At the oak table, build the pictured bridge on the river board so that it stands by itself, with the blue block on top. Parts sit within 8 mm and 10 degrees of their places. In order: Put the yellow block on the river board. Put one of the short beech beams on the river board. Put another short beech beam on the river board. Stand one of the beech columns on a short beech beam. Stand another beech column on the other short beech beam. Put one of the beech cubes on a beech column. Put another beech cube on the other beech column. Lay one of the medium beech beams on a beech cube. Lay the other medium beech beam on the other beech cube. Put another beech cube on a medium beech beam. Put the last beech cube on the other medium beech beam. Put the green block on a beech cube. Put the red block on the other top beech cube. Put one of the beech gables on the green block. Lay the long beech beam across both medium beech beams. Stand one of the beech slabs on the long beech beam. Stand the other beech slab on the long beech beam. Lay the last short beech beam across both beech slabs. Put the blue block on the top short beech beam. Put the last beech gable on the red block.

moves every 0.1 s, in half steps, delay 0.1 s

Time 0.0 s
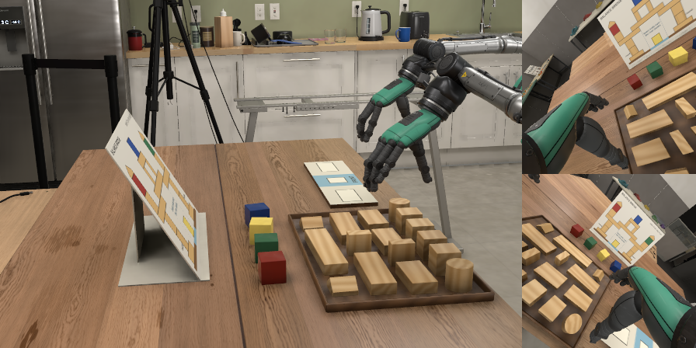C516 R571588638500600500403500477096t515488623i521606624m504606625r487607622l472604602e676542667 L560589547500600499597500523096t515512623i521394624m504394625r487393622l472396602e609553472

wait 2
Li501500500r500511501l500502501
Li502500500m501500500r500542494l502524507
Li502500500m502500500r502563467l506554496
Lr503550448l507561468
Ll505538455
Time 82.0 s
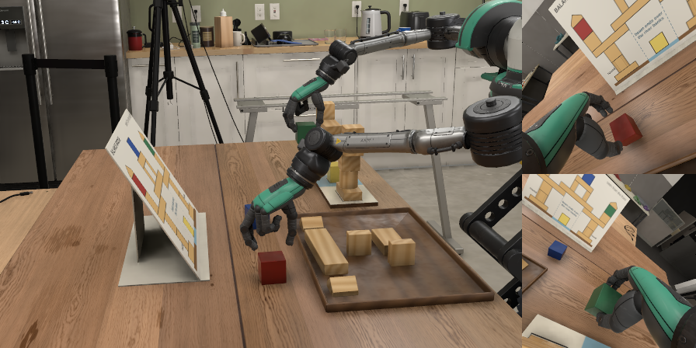C516 R526592698500600500400500493046t515515624i524576625m507576625r490543556l478542551e631531730 L500624561500600499599500513056t515489625i524418625m506417626r490460566l479461559e591560512

R526468600e548470501 L501514503
R526468600500498500500 L500508500
R526468597 L500504500
R525468599 L500502500
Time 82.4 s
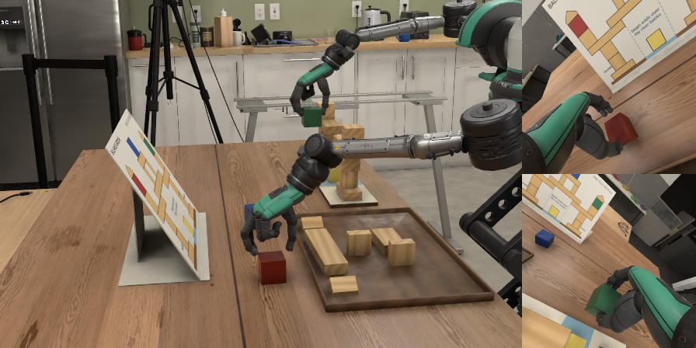C516 R532585720500600500400500492046t515515624i524576625m507576625r490543556l478542551e641525730 L500627561500600499599500513056t515489625i524418625m506417626r490460566l479461559e591561513

R526468600501498498500
R526468600
R526468597
R526470597
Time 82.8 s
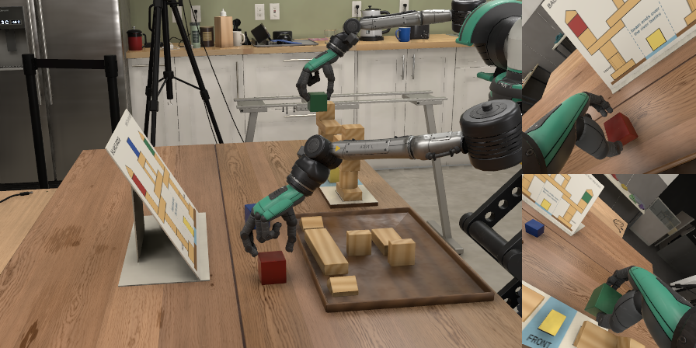C516 R539577744500600500400500491046t515515624i524576625m507576625r490543556l478542551e644523730 L500627562500600499599500513056t515489625i524418625m506417626r490460566l479461559e591561513

R526470600
R526474597
R522482591
R518498571
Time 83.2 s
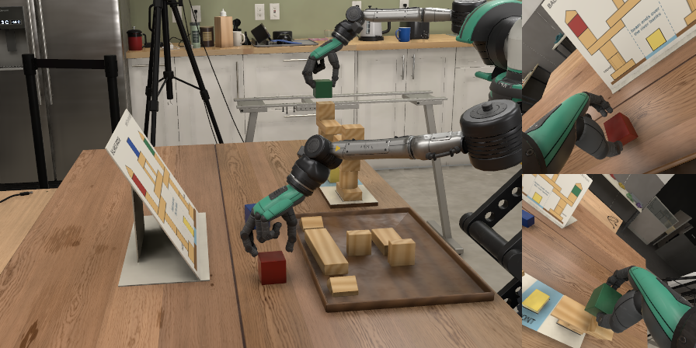C516 R544573762500600500400500491046t515515624i524576625m507576625r490543556l478542551e642526730 L500627562500600499599500513056t515489625i524418625m506417626r490460566l479461559e591561513

R512510549
R506516525
R503514507
R501508498
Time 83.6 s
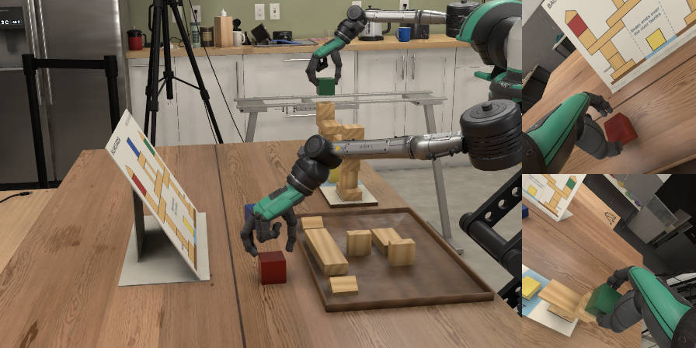C516 R547575771500600500400500491046t515515624i524576625m507576625r490543556l478542551e640527730 L500627562500600499599500513056t515489625i524418625m506417626r490460566l479461559e591561513

R501502498
R500500500
hold
hold
hold
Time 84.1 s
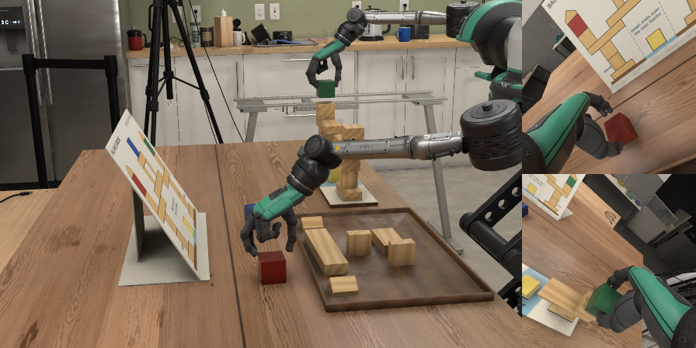C516 R547576771500600500400500491046t515515624i524576625m507576625r490543556l478542551e640527730 L500627562500600499599500513056t515489625i524418625m506417626r490460566l479461559e591561513

hold
hold
R499498497 L499500497
L500500496
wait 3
R500508500499498502500
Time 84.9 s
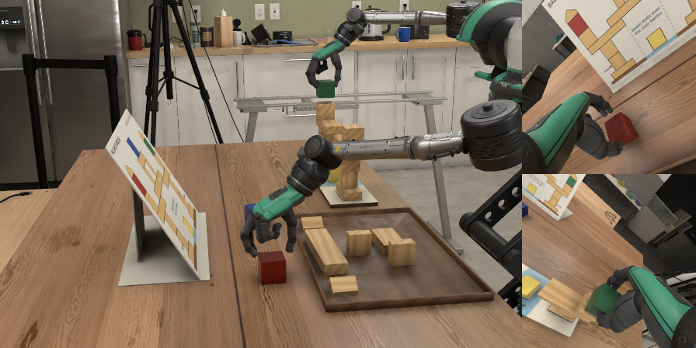C516 R546576771500600500400500491046t515515624i524576625m507576625r490543556l478542551e640527730 L500627561500600499599500513056t515489625i524418625m506417626r490460566l479461559e592561513

R501514498
R501518498
R501518498t500511499i499495500m499494499
R500512500t500504500i500498500m500498500
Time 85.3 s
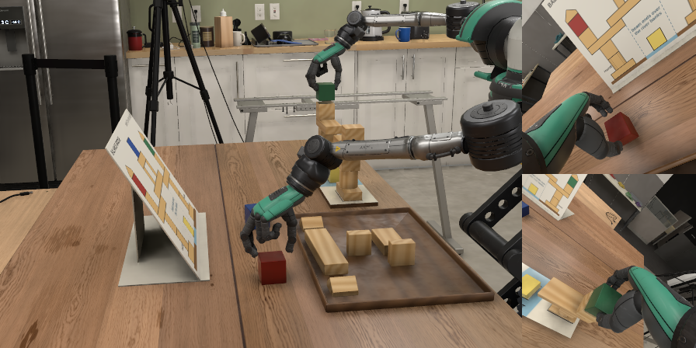C516 R546579770500600500401500490046t515515624i524576625m507576625r490543556l478542551e640528730 L500627561500600499599500513056t515489625i524418625m506417626r490460566l479461559e592561513

R500506500t500499500i500501500m500501500
Rt500499500i500501500m500501500
Rt500498500i500502500m500502500
R500498500t500498500i500503500m500502500
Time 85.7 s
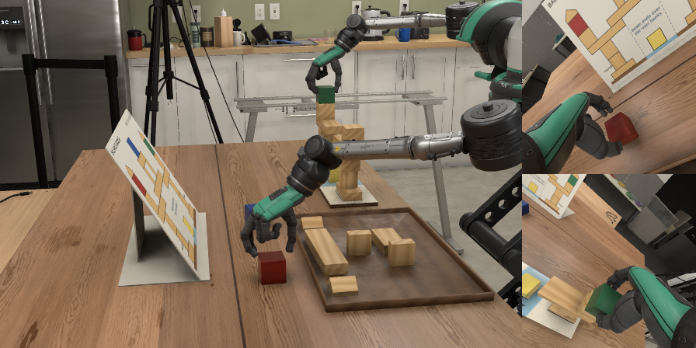C516 R546580770500600500401500490050t515513624i524578625m506578625r490543556l478542551e640528730 L500627561500600499599500513056t515489625i524418625m506417626r490460566l479461559e592561513

R500492500t500497500i500503500m500503500
R501476498t500499500i500503500m500503500r500499502l500499501
R502460497r500498506l501498505
R498450480r500499504l501497505
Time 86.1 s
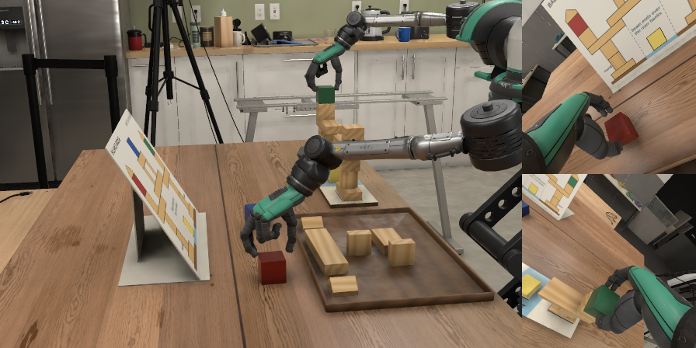C516 R546576770500600500401500490055t515511624i524581625m507581625r490542558l478541553e640527730 L500627561500600499599500513056t515489625i524418625m506417626r490460566l479461559e592561513

R494452459m500501500r500497504l501498505
R491472429r500498504l500500503
R489496407l500500503
R486514396
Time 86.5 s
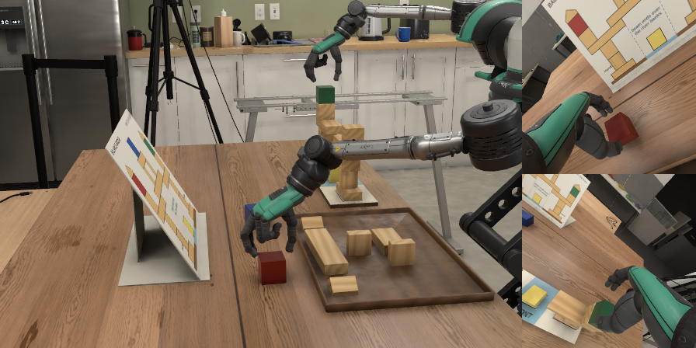C516 R544570754500600500401500490056t515511624i524582625m507582625r490539564l478539558e645523730 L500627561500600499599500513056t515489625i524418625m506417626r490460566l479461559e591561513

R486524396498498499500r500500502
R487530397l501500501
R486530398r500501501
R485530397r500501501
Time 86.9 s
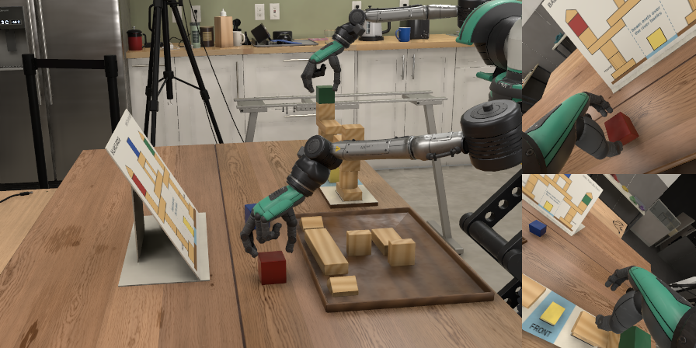C516 R541576734500600500401500489056t515511624i524582625m507582625r490540565l479539559e648521729 L500627561500600499599500513056t515489625i524418625m506417626r490460566l479461559e591561513

R486530396e487504502
R486532396500498500500
R486532396
R486530398
